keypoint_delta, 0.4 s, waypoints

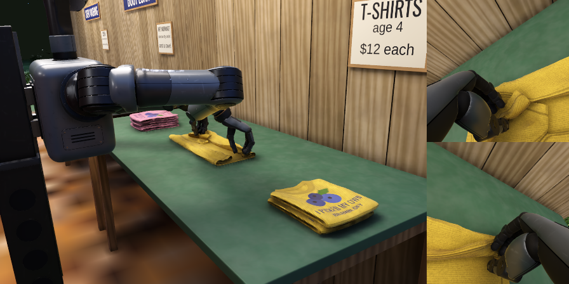R 79 410 1254, -1 100 0, 100 1 5, 16, tips 17 31 124, 25 63 125, 6 63 125, -14 64 121. L -78 399 1489, 0 100 1, -69 1 -73, 19, tips 17 -29 124, 25 -64 125, 6 -64 125, -14 -63 121. Base. Camera 441, -1 29 96, 100 4 0

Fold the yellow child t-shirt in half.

R494500500490500499510501499t500495500i500505500m500504500r500504500 L496500496493499492506499506t500504500i500496500m500495500r500495500 B500500500
